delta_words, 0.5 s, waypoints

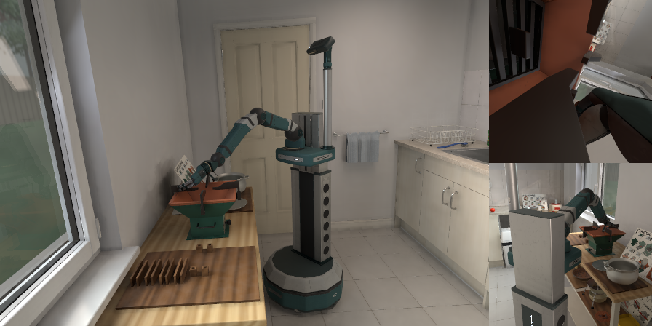R -334 439 1414, -91 42 -4, 4 -1 -100, 6, tips 15 35 125, 21 56 126, 4 56 125. Base. Camera 668, -1 23 97, 100 6 0

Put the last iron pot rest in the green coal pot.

R left 1 tipright 1 open 16t500493499i500510499m500510500 B500500499
